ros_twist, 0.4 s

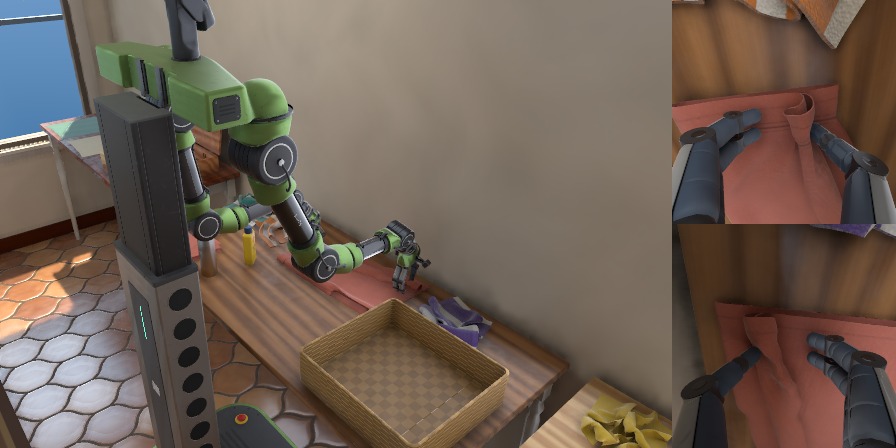R 645 -192 829, 0 0 -100, -98 -21 0, 50, tips 0 -34 146, 12 33 147, -12 33 147. L 540 204 829, 0 0 -100, 98 -21 0, 50, tips 0 34 145, 12 -33 146, -12 -33 146. Base. Camera -561 -1217 1920, 57 66 -48, 76 -65 1

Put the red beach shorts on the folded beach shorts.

right_twist: {linear: {x: 0.035, y: 0.000, z: 0.019}, angular: {x: -0.01, y: -0.37, z: 0.08}}
right_gripper: {position: 0.051}
right_thumb: {thumb_x: 0.000, thumb_y: 0.000, thumb_z: 0.000}
right_index: {index_x: 0.000, index_y: 0.000, index_z: 0.000}
right_middle: {middle_x: 0.000, middle_y: 0.000, middle_z: 0.000}
left_twist: {linear: {x: 0.041, y: -0.001, z: 0.016}, angular: {x: 0.01, y: -0.38, z: -0.09}}
left_gripper: {position: 0.050}
left_thumb: {thumb_x: 0.000, thumb_y: 0.000, thumb_z: 0.000}
left_index: {index_x: 0.000, index_y: 0.000, index_z: 0.000}
left_middle: {middle_x: 0.000, middle_y: 0.000, middle_z: 0.000}
cmd_vel: {linear: {x: 0.000, y: 0.000}, angular: {z: 0.000}}
